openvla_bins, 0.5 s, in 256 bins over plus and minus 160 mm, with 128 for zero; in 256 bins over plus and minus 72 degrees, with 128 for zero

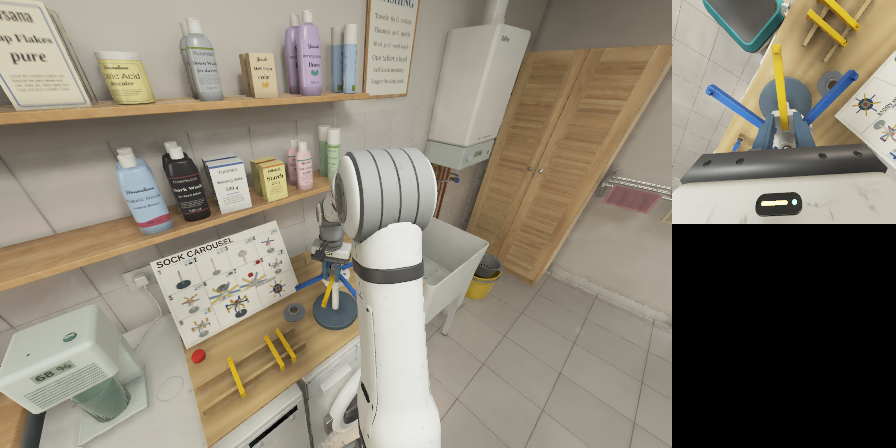R -14 163 756, -1 86 52, -97 -13 21, 26. Base. Camera 1658, 0 -85 -52

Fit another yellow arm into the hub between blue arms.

86 141 94 129 184 162 67 128 128 128
